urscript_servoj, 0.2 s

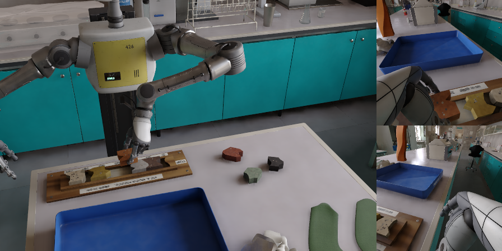R joints 5 65 14 97 -90 73 -166, 532 -433 971, -4 50 -86, 100 0 -5, 56, tips 11 2 134, 16 100 136, 7 47 80, -11 44 71. L joints 91 43 -85 114 -123 60 -61, 537 -52 941, -9 -48 -87, -98 -10 15, 33, tips 13 -17 134, 17 -83 135, 7 -48 68, -12 -46 60. Torso joints 679. Base. Camera 1639 -133 1799, -80 23 -56, 27 96 0
servoj([0.0876, 1.1423, 0.2475, 1.6933, -1.5742, 1.2681, -2.9003]) # right
rq_move(118) # right
set_thumb([0.011, 0.002, 0.134]) # right
set_index([0.016, 0.100, 0.136]) # right
set_middle([0.007, 0.047, 0.080]) # right
set_ring([-0.011, 0.044, 0.071]) # right
servoj([1.5855, 0.7587, -1.4846, 1.9863, -2.1455, 1.0396, -1.0661]) # left
rq_move(174) # left
set_thumb([0.013, -0.017, 0.134]) # left
set_index([0.017, -0.083, 0.135]) # left
set_middle([0.007, -0.048, 0.068]) # left
set_ring([-0.012, -0.046, 0.060]) # left
set_torso([0.679])
set_base([0.000, 0.000, 0.0000])

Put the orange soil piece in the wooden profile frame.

servoj([0.0870, 1.1425, 0.2485, 1.6960, -1.5740, 1.2677, -2.8983]) # right
set_middle([0.007, 0.047, 0.079]) # right
servoj([1.5689, 0.6807, -1.4847, 1.9097, -2.1543, 0.9872, -1.1202]) # left
rq_move(212) # left
set_thumb([0.014, -0.038, 0.130]) # left
set_index([0.019, -0.061, 0.131]) # left
set_ring([-0.011, -0.046, 0.060]) # left
set_base([0.000, 0.000, -0.0001])
